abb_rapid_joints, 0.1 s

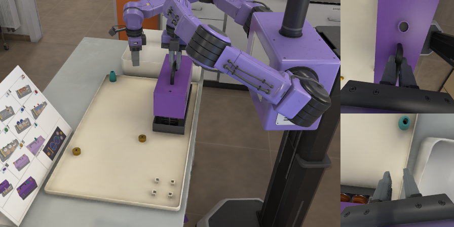R joints 108 61 64 91 70 96 -10, 536 -361 978, 0 0 -100, 14 -99 0, 28. L joints 117 -9 80 80 89 98 -46, 382 -155 1081, 0 0 -100, -98 19 0, 13. Torso joints 786. Base. Camera 459 975 1742, -5 -79 -62, -100 4 2
T_ROB_R: MoveAbsJ [108.4,61.1,63.8,91.3,69.8,95.7,-9.6], vmax, fine, tool0;
T_ROB_R: g_MoveTo 27.8;
T_ROB_L: MoveAbsJ [117.2,-8.7,79.5,80.5,89.5,97.8,-46.4], vmax, fine, tool0;
T_ROB_L: g_MoveTo 13.3;
Set_torso [786.2];
Set_base [0.0,0.0,0.0];

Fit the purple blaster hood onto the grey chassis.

T_ROB_R: MoveAbsJ [108.4,61.1,63.7,91.4,69.7,95.7,-9.5], vmax, fine, tool0;
T_ROB_L: MoveAbsJ [114.1,-9.0,77.9,81.8,88.0,94.5,-43.8], vmax, fine, tool0;
T_ROB_L: g_MoveTo 0.0;
